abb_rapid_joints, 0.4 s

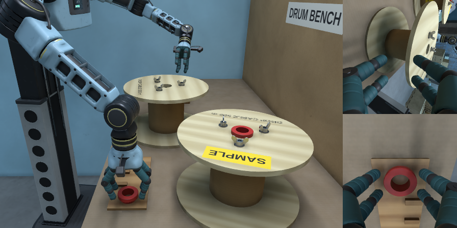R joints 52 67 -94 63 -85 49 -12, 405 -524 836, 0 0 -100, -99 -12 0, 57, tips 19 -37 131, 19 36 131, -19 37 131, -19 -36 131. L joints 65 50 -91 75 -37 59 -99, 498 147 1005, -5 -83 -56, -3 -56 83, 38, tips 19 27 131, 19 -27 131, -19 -27 131, -19 27 131. Torso joints 851. Base. Camera 571 -1084 1299, -9 91 -40, 100 10 0
T_ROB_R: MoveAbsJ [52.4,66.6,-94.0,62.9,-85.1,48.9,-12.0], vmax, fine, tool0;
T_ROB_R: g_MoveTo 56.8;
T_ROB_R: Set_thumb [18.5,-36.7,131.4];
T_ROB_R: Set_index [18.6,36.3,131.3];
T_ROB_R: Set_middle [-18.6,36.5,131.2];
T_ROB_R: Set_ring [-18.6,-36.3,131.3];
T_ROB_L: MoveAbsJ [65.1,50.4,-91.1,74.6,-37.3,58.6,-98.8], vmax, fine, tool0;
T_ROB_L: g_MoveTo 37.9;
T_ROB_L: Set_thumb [18.8,27.3,131.0];
T_ROB_L: Set_index [18.6,-26.7,130.9];
T_ROB_L: Set_middle [-18.6,-27.0,130.7];
T_ROB_L: Set_ring [-18.6,27.1,131.0];
Set_torso [851.1];
Set_base [0.0,0.0,0.0];

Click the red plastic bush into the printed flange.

T_ROB_R: MoveAbsJ [52.1,66.4,-94.0,62.5,-85.0,48.6,-12.3], vmax, fine, tool0;
T_ROB_R: g_MoveTo 37.4;
T_ROB_R: Set_thumb [18.5,-28.9,130.5];
T_ROB_R: Set_index [18.6,27.5,130.4];
T_ROB_R: Set_middle [-18.6,27.7,130.3];
T_ROB_R: Set_ring [-18.6,-27.5,130.4];
T_ROB_L: g_MoveTo 38.0;
T_ROB_L: Set_thumb [18.8,26.5,131.3];
T_ROB_L: Set_index [18.6,-26.9,130.9];
T_ROB_L: Set_middle [-18.6,-27.1,130.6];
T_ROB_L: Set_ring [-18.6,26.3,130.6];
